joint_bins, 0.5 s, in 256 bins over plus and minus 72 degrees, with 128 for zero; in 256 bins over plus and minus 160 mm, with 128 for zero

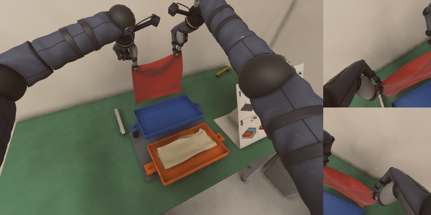R joints 96 -3 -55 20 69 -70 -4, 759 -21 332, -6 11 -99, 89 45 0, 0, tips 14 31 125, 18 45 123, 6 45 63, -10 43 56, -22 42 51. L joints 95 28 -81 80 58 -88 79, 677 146 308, 5 -12 -99, -89 -45 1, 1, tips 15 -26 124, 19 -40 122, 7 -45 63, -10 -43 56, -22 -42 51. Torso joints 752. Base. Head 3 45. Camera 132 4 616, 71 4 -71, 5 -100 0

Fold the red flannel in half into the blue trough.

130 122 114 112 145 135 119 0 128 131 127 128 126 126 128 128 128 128 128 128 128 128 128 125 127 127 126 126 131 128 0 128 128 128 128 128 128 128 128 128 128 128 128 128 128 128 126 128 128 128 128 128
